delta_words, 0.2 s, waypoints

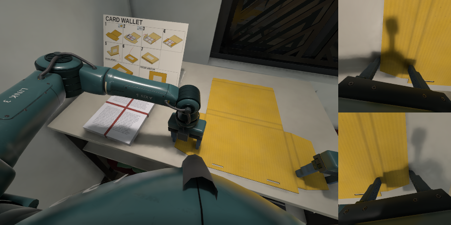R 453 471 142, -5 100 3, 98 6 -21, 77. L 61 471 263, 6 100 -3, 93 -6 -37, 76. Base. Head 9 49. Camera 486, 0 76 65, 100 0 0

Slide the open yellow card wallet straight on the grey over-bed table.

R up 26 near 4 tipnear 1 ccw 2 tipleft 2 close 2 L left 24 up 26 away 11 ccw 1 tipright 1 close 1 B500500500 E501499
